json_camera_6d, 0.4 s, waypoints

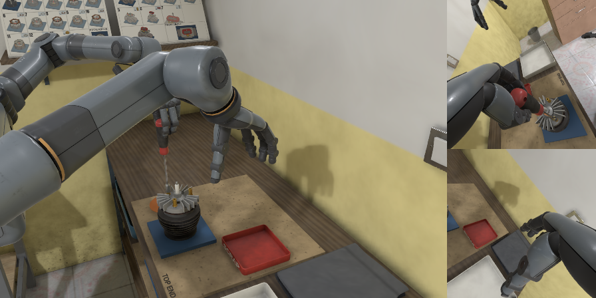R 27 28 682, 1 90 43, 68 -33 66, 96, tips 17 -13 122, 29 106 123, 6 107 125, -18 107 121. L -166 -55 1016, 0 90 43, -60 -35 72, 24, tips 16 -27 123, 26 -71 124, 6 -64 123, -13 -40 62. Base. Camera 738, -2 -90 -43
{"right": {"position": [0.027, 0.028, 0.682], "rotation": [-0.736, -0.285, 0.614, 0.677, -0.329, 0.658], "gripper": 0.096, "thumb": [0.017, -0.013, 0.122], "index": [0.029, 0.106, 0.123], "middle": [0.006, 0.107, 0.125], "ring": [-0.018, 0.107, 0.121]}, "left": {"position": [-0.166, -0.055, 1.016], "rotation": [-0.802, 0.261, -0.537, -0.597, -0.346, 0.724], "gripper": 0.024, "thumb": [0.016, -0.027, 0.123], "index": [0.026, -0.071, 0.124], "middle": [0.006, -0.064, 0.123], "ring": [-0.013, -0.040, 0.062]}, "base": [0.000, 0.000, 0.000]}

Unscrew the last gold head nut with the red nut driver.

{"right": {"position": [0.029, 0.029, 0.681], "rotation": [-0.736, -0.286, 0.614, 0.677, -0.329, 0.658], "gripper": 0.096, "thumb": [0.017, -0.013, 0.122], "index": [0.029, 0.106, 0.124], "middle": [0.006, 0.107, 0.125], "ring": [-0.018, 0.107, 0.121]}, "left": {"position": [-0.164, -0.055, 1.014], "rotation": [-0.143, 0.427, -0.893, -0.990, -0.055, 0.132], "gripper": 0.009, "thumb": [0.019, -0.040, 0.120], "index": [0.025, -0.059, 0.122], "middle": [0.006, -0.062, 0.123], "ring": [-0.013, -0.041, 0.057]}, "base": [0.000, 0.000, 0.000]}
